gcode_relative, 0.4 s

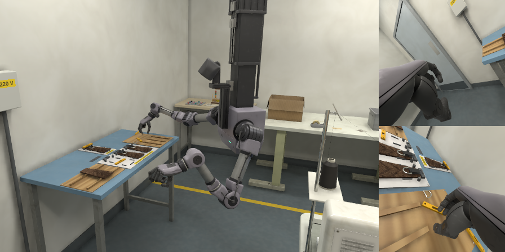R 478 -753 61, 1 0 -100, 100 4 1, 29, tips 15 25 124, 22 69 125, 5 69 125, -11 40 66, -27 38 60. L 549 302 132, 47 0 -88, -88 0 -47, 23, tips 15 -20 108, 23 -72 109, 5 -44 74, -11 -40 66, -27 -37 60. Base. Camera 731 1515 773, -26 -93 -28, -96 26 1

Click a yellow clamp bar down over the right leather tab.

T1 G91 G1 X0.0 Y0.0 Z0.0 A0.4 B0.3 C0.0 S29.2
T2 G91 G1 X0.0 Y0.0 Z0.0 A0.0 B0.0 C0.0 S23.2
M100 (base) -41.3 -49.2 5.0
